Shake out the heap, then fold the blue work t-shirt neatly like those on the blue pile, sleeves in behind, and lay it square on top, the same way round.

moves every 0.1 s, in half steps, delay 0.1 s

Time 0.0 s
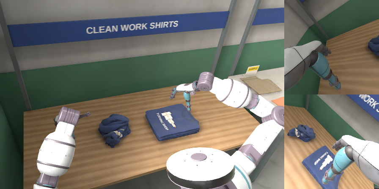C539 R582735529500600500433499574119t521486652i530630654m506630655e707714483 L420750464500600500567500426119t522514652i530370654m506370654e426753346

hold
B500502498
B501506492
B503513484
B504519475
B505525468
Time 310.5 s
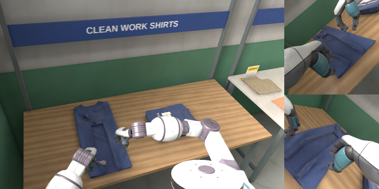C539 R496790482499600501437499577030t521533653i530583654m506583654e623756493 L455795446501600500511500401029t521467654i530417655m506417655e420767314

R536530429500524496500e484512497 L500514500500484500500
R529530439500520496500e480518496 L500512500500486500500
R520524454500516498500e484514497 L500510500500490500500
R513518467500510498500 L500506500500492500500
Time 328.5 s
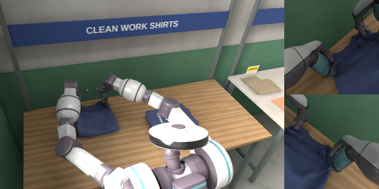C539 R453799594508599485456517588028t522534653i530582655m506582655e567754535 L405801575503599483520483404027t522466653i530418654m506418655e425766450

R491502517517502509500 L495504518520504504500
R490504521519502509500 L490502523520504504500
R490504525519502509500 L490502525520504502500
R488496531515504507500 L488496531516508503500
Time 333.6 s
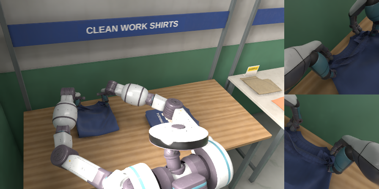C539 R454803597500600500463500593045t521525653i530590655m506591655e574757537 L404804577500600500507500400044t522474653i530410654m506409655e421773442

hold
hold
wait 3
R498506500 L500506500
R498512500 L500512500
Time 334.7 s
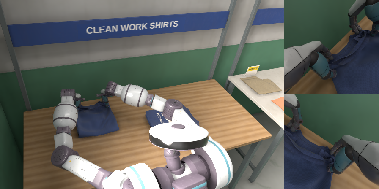C539 R454806597500600500463500593045t521525653i530590655m506591655e574758537 L404807577500600500507500400044t522474653i530410654m506409655e421775441

Lt500501500
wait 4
R500504500
R500506500 L500506500t499500501
Rm499500500
R500508502 L500506500
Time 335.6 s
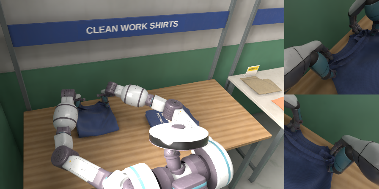C539 R454806597500600500463500593045t521525653i530590655m506591655e574759537 L404808577500600500507500400045t521474653i530410654m506409655e421775441

L498506502t500501500
hold
R498508500m501500500
L498508500t500501500
hold
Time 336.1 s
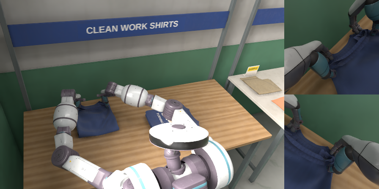C539 R454806597500600500463500593045t521525653i530590655m506591655e573759536 L404808577500600500507500400045t521474653i530410654m506409655e421775442

Lt500501500
Rt501500501
L500508502500500500500
hold
L498508500
Rt501500500
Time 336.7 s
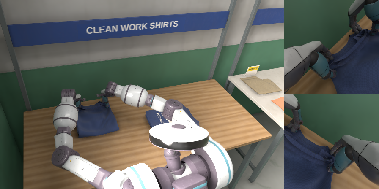C539 R454806597500600500463501593045t521526654i530590655m506591655e573759536 L404808577500600500507500400044t521474653i530410654m506409655e422775442

hold
Rt501503500i500497500m500498500 Lt500499500i500501500m500502500
Rt500506500i500494500m500495500 Lt500496500i500505500m500505500
R500510500i500494500m500495500 L500508500t500495500m500506500
R500510500t500507500i500494500m500495500 L500510498i500505500m500506500
R500510500t501507500i500494500m500495500 Lt500495500i500505500m500506500
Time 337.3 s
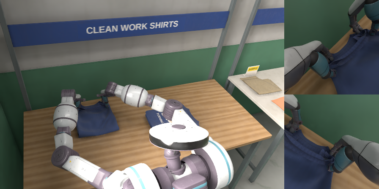C539 R454806597500600500463501593037t521528654i530585655m506586655e573759536 L404808576500600500507500400037t521472653i530414654m506414655e421775442

R500510500t501507500i500494500m500495500 Li500505500m500506500
R500510500t501502499i500493500m500494500 L500510500t500495500i500505500m500506500
Ri500493500m500494500 Lt500495500i500505500m500506500
R500510502i500493499m500494499 L500510500t500494500i500505500m500506500
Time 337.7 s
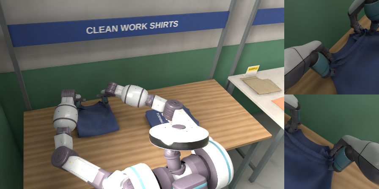C539 R454806596500600500463501593028t521531654i530577655m506580655e574759536 L404808576500600500507500400028t521469653i530420655m506421655e421775441

R500510500i500493500m500494500 Lt501494500i500505500m500506500
Ri500494500m500494500 L500510500t501499499i500505500m500506499
R500510500i500494500m500495500 Li500505500m500506499
R500510500i500493499m500493499 L500510500i500505500m500506499
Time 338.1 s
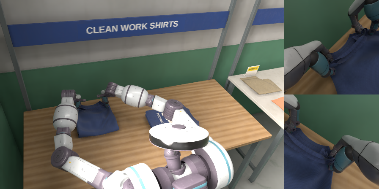C539 R454806596500600500463500593021t521531653i530569655m506575655e574759537 L404808575500600500507500400020t521467653i530426655m506428655e421776441

Ri500493499m500493499 L500508500i500505500m500505500
R502510498i500494499m500493499 Li500505500m500505500
Rm500494499 L500508500i500506500m500505500
Rm500494499 L500508498i500506500m500506500
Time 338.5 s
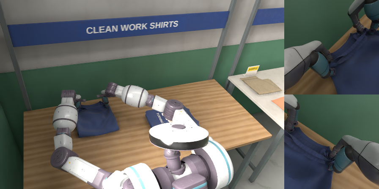C539 R454806596500600500463500593014t521531653i530563655m506569655e575759537 L404808575500600500507500400014t521467653i530432655m506433655e421776440

R500508498m500494499 Li500507499m500506499
R500510498m500493499 L500510500t501494500i500505498m500503498
Rt500507499i500498499m500497498 Lt502482496i500511495m501506496
Rt501519496i499490496m500494496 L500508500t503472492i499516492m501509495
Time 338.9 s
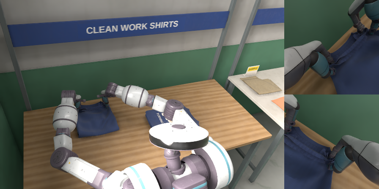C539 R454806595500600500463500593012t522531653i530562654m506565656e575759537 L404808575500600500507500400008t521466653i530438654m505437655e420776440

Rt502530492i499483493m501491495 Lt504469490i499518492m501510495
Rt503532490i498481492m501490495
Rt503530490i499481491m501490495 Lt504471490i500518492m501510495
Rt504531489m501490495 Lt504470489i500520491
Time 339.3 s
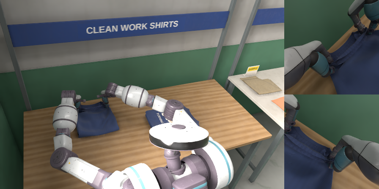C539 R454806595500600500463500593003t521537653i531558654m506562653e575759537 L405808574500600500507500400002t520462652i528439654m506439654e420776439

Lm501511495
Rt504532489m500490496
R500506502 L498506502t504469489
R500490502504500502500 L498488500502500500500
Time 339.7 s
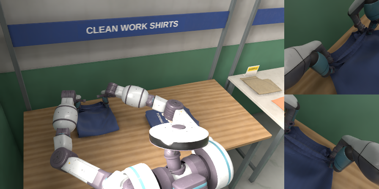C539 R454806595500600500463500593003t521537653i529559654m506561654e575759537 L404808574500600500507500400001t521462652i530441654m504440654e420776439

R502472500506500502500t504532489m501490495 L500468496506500500500m503509495
R506458494506500504500 L501454492508498499500t504469489
R505450490508500503500t504532489 L501448490508498501500
R507450487508500503500t504532489 L501448488508498501500
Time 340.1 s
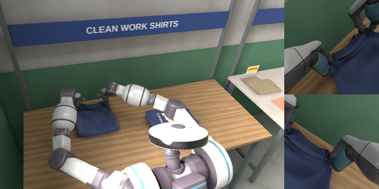C539 R455800594498600504463496593001t521538653i529560654m504559653e577758538 L404802574500600503508503400000t521461653i530440654m506440654e419776437

R505452488508500503500e517474509 L503450490510498499500
R505460490506500504500 L501458490508498499500
R503470490504500502500m502494497 L501468492506498500500
R504484494502500500500 L502482496
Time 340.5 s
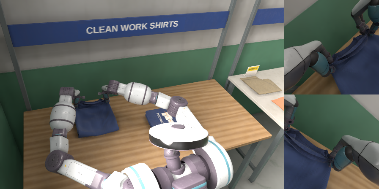C539 R456791592496599509463490592000t521540653i529561654m505556652e581754539 L405792572499600509509509401000t521461653i530440654m507440654e416774434

hold
hold
hold
hold
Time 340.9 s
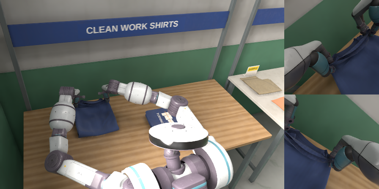C539 R456789592496599510463489592000t521540653i529561654m506557653e582753540 L405791572500599510509510401000t521461653i530440654m507440654e416774433

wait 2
R502484496502500502500 L502484494502500502500
R503466490504500502500 L505466488504500504500
R508444479508500503500 L508442477506500504500e484484475
R510432471508498503500 L510428471508500503500e480478472
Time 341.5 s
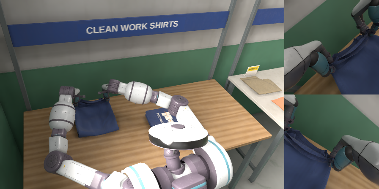C539 R456786591495599511463488592000t521540653i529561654m506557653e582752540 L405788571498599512509512401000t521461653i530440654m507440654e415774432

R512424469508500503500 L511422467508500503500e480478470
R512422469508500501500 L513424467508500503500e482480471
R513424467508500501500 L513424467508502503500
R515426465506500502500 L513424463506502504500
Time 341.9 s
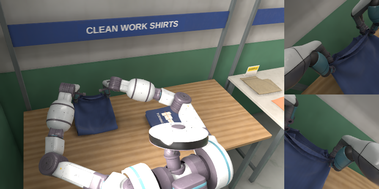C539 R459771585493598518463481591000t521540653i529561654m506557653e586746541 L408772565496598518509518402000t521460653i530440654m507440654e411769426

R517426461504500502500e516464503 L519426458504500504500
R521428456504500502500e516460503 L520426454504500504500
R522426454506500502500e518460503 L522426452506502504500
R521428456504500502500e514466501 L520426452504502504500
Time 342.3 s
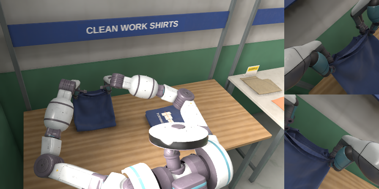C539 R462756577491597522463476590000t521540653i529561654m506557653e589738542 L411757557493597522508523403000t521460653i530440654m507440654e407765420

R517424463504500502500e510464499 L519424460504502502500
R518422471504500500500e508458497 L518420469504502502500
R516420477504500500500e502456496 L518422476502504504500
R517418485e506458496 L519418482502504504500
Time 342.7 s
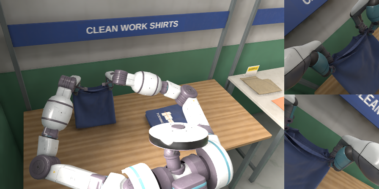C539 R466741569490596526464472589000t521540653i529561654m506557653e592731542 L415741548491596526506527404000t521460653i530440654m507440654e405760416

R515426489502500502500e506460496 L515424489502502502500
R514436495 L513434493502500502500
R510452497502500500500 L510450497
R506464500502500500500 L506464500500502502500
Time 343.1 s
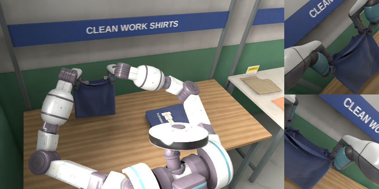C539 R469726566489595528464470588000t521540653i529561654m506557653e593723541 L418726546489595528504529404000t521460653i530440654m507440654e405753419

R504482500 L502480500
hold
R500500500
hold
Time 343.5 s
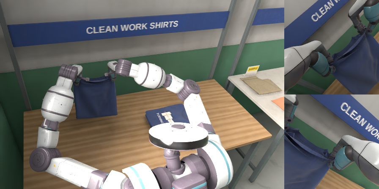C539 R470721566489595529464469588000t521540653i529561654m506557653e593721540 L419721545489595529503529404000t521460653i530440654m507440654e406750421

hold
hold
hold
hold
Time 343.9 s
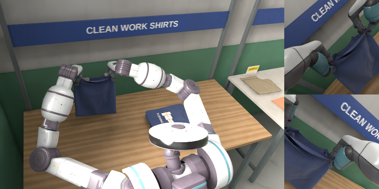C539 R470721566489595529464469588000t521540653i529561654m506557653e593721540 L419721545489595529503529404000t521460653i530440654m507440654e406750421

hold
hold
hold
hold
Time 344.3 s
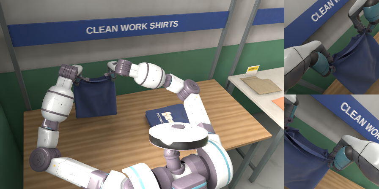C539 R470721566489595529464469588000t521540653i529561654m506557653e593721540 L419721545489595529503529404000t521460653i530440654m507440654e406750421

hold
hold
hold
hold
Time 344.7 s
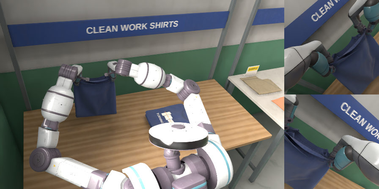C539 R470721566489595529464469588000t521540653i529561654m506557653e593721540 L419721545489595529503529404000t521460653i530440654m507440654e406750421

R513494509 L515494507
R528488520500498500500 L529490516500498500500
R549482536500496500500 L550482528
R560480545500494500500e561498507 L563480537500496502500
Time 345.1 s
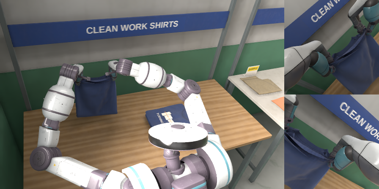C539 R472720568489595529464469588000t521540653i529561654m506557653e595721541 L421720547489595529503529404000t521460653i530440654m507440654e406749423

R564478551500494502500e569500507 L569478541500496502500
R564480549500494502500e561502505 L567480541
R560484549500494500500e556506504 L565482539500496500500
R558486552500494500500e554506502 L565486541500496500500e516484527
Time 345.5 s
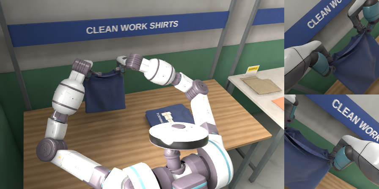C539 R485716578487595528460469586000t521540653i529561654m506557653e608721542 L434716555487595528505529404000t521460653i530440654m507440654e411746434

R558488554e554508502 L564486543500496500500e530480552
R560492553500496500500t503531489e554512500 L564494543500496500500e535492557
R559490556500494500500e550510498 L564490547500496502500e536486555
R559496558500494500500e550512498 L562496545500496502500e536482551
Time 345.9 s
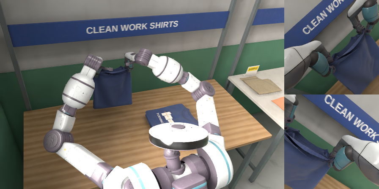C539 R497713588487595528457469585000t521540653i529561654m506557653e618723542 L448713563487595528508529405000t521460653i530440654m507440654e418742444

R557498556500494500500e546512498 L562496545500496502500e538482551
R555494558500494502500e544510497 L562494547500494500500e540482549
R553496560500494502500 L562496547500494500500
R555498562500494500500 L560496549
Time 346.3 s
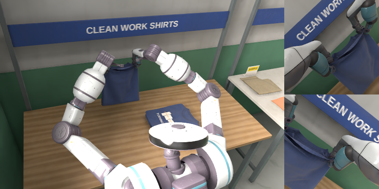C539 R508713600485595527453469583000t521540653i529561654m506557653e628725542 L460713573485595527511529405000t521460653i530440654m507440654e426738455

R553500562500494500500 L560498551502496502500
R551498560500494502500 L556500552502494502500
R544498555e524504496 L550498546500494500500
R538498547500496500500e516500497 L543498539500496500500
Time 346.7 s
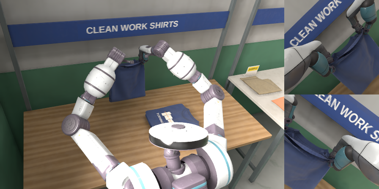C539 R519712612484595526450469581000t521540653i529561654m506557653e634727541 L473712583484595527515529405000t521460653i530440654m507440654e435735465

R529496536e512500497 L532496528
R518500525502498500500e506504500 L522498518502498502500
R509502513e506502500 L509500509
hold
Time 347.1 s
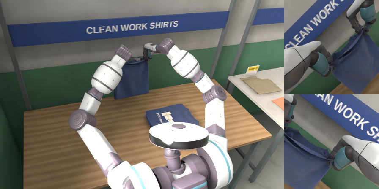C539 R526712620483595526448469580000t521540653i529561654m506557653e636728541 L480712589483595526517529406000t521460653i530440654m507440654e442732470

R500498500
hold
hold
hold
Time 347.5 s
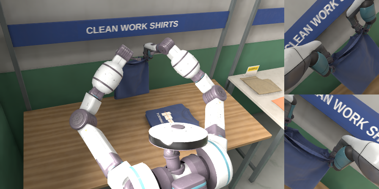C539 R526712621483595526448469580000t521540653i529561654m506557653e637727541 L480712590483595527517529406000t521460653i530440654m507440654e443732471

hold
hold
L500500500
B499499501
B498498502
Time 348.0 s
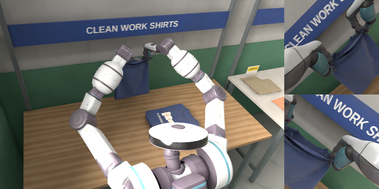C539 R526712621483595526448469580000t521540653i529561654m506557653e637728541 L480712590483595527517529406000t521460653i530440654m507440654e443732471

B497496503
B496494504
B495492506
B493490507
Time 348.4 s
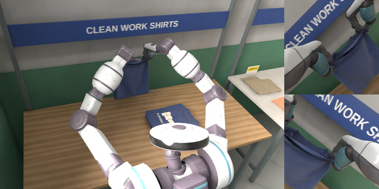C539 R526712620483595526448469579000t521540653i529561654m506557653e637728541 L480712589482595526518529406000t521460653i530440654m507440654e444732470

B492488509
B491487510
B490485511
B489483512
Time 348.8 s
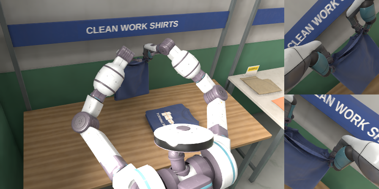C539 R525712618482595526446469578000t521540653i529561654m506557653e639728541 L481712586482595526520529407000t521460653i530440654m507440654e447732466

B488482513
B487480515
B486479516
B485477517
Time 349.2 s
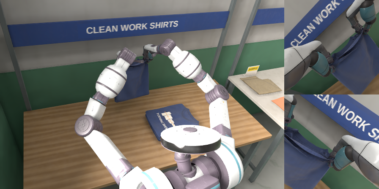C539 R525712615481595525443469576000t521540653i529561654m506557653e641728543 L482712581481595525523529407000t521460653i530440654m507440654e453732460

B484476518
B482474519
B481472520
B481471521
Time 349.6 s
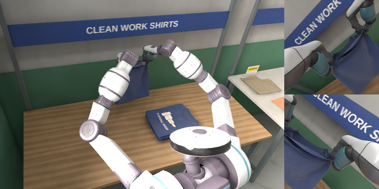C539 R525712611480595524439469573000t521540653i529561654m506557653e645728544 L483712575480595524528529409000t521460653i530440654m507440654e460732452

B481470522
B480469523
B478467524
B477466525
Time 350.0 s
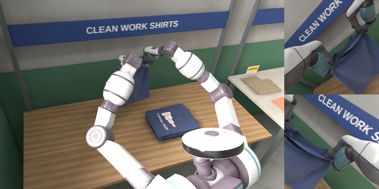C539 R525712606479595523435469569000t521540653i529561654m506557653e649728547 L486712567478595523534530411000t521460653i530440654m507440654e471732443

B477465526
B477464527
B476462527
B475461528
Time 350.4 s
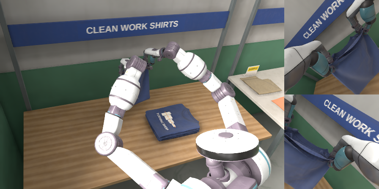C539 R526712599477595521430469564000t521540653i529561654m506557653e653727550 L489712558476595521540530413000t521460653i530440654m507440654e483732433

B474461529
B474460529
L500498498500500498500 B474459530
L500500500e500492498 B473459530
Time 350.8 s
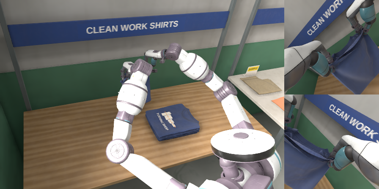C539 R527712593475595519425469558000t521540653i529561654m506557653e658728554 L494712548475595519547530417000t521460652i530440654m507440654e498732424

B473458531
B472457531
B472457532
B472457532
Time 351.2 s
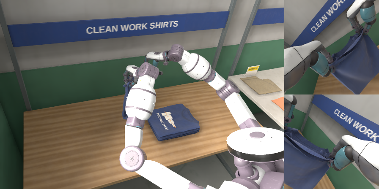C539 R529712585474595517420469551000t521540653i529561654m506556653e663727558 L500712538474595517555529421000t521460652i530440654m507440654e515731414

B472456532
B472456532
B471456532
B471456532
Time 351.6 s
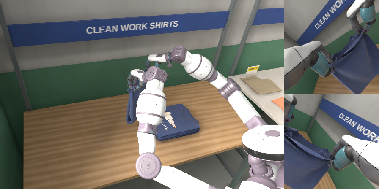C539 R531712578472595514416469543000t521540653i529561654m506556653e667727563 L507712529473595515562529427000t521460652i530440654m507440654e533731406

B471455532
B472455533
B472455533
B472456532
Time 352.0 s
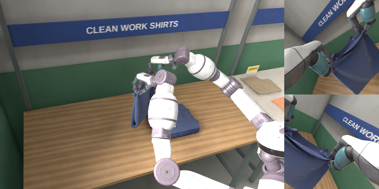C539 R535712571471595512412469536000t521541653i529561654m506556653e672727569 L515712519471595512568529433000t521460652i530440654m507440654e553731400

B471456532
B472457532
B472457532
B473458531
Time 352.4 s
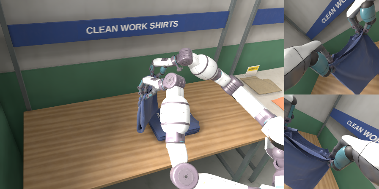C539 R538712564470595509409469527000t521541653i529561654m506556653e675727575 L524712511470595509574529439000t521460652i530440654m507440654e572731396

B473458530
B473458530
B473459530
B474460530
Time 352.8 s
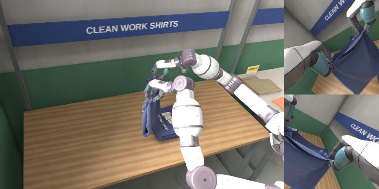C539 R543712558469595507407469519000t521541653i529561654m506556653e678727581 L533712504470595507579529446000t521460652i530440654m507440654e591731393

B475461528
B475462528
B476463527
B476464527
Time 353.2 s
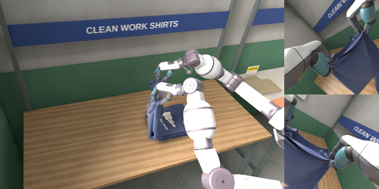C539 R547712553469595504406469511000t521541653i529561654m506556653e680727587 L542712498469595504583529453000t521460652i530440654m507440654e609731393

B477465526
B477466525
B479467524
B479468523
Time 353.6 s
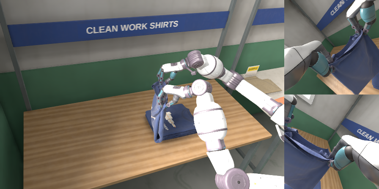C539 R552712548469595502405469504000t521541653i529561654m506556653e682727592 L550712493469595502587529459000t520460652i530440654m507440654e625731393

B480469522
B481471521
B482473520
B483474519
